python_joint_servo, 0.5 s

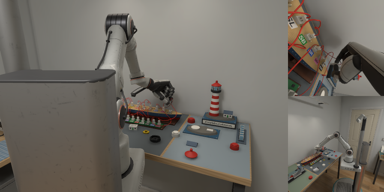R joints 2 36 98 -104 52 60, 727 -224 121, -11 -69 -72, 95 -29 13, 0, tips 24 54 154, 26 77 156, 9 64 88, -14 62 79, -32 59 71. Torso joints 554. Base. Camera -491 -192 534, 95 11 -29, 11 -99 -2
arm.servo_j([0.043, 0.630, 1.716, -1.820, 0.900, 1.040])
arm.gripper.move(0.000)
arm.move_thumb(0.024, 0.054, 0.154)
arm.move_index(0.026, 0.077, 0.156)
arm.move_middle(0.009, 0.064, 0.088)
arm.move_ring(-0.014, 0.062, 0.079)
arm.move_little(-0.032, 0.059, 0.071)
torso.move(0.554)
base.move(0.000, 0.000, 0.000)

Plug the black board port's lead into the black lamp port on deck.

arm.servo_j([-0.001, 0.761, 1.611, -1.845, 1.093, 0.925])
arm.move_thumb(0.027, 0.074, 0.143)
arm.move_index(0.030, 0.058, 0.144)
arm.move_middle(0.009, 0.065, 0.087)
arm.move_ring(-0.014, 0.062, 0.078)
arm.move_little(-0.031, 0.060, 0.072)
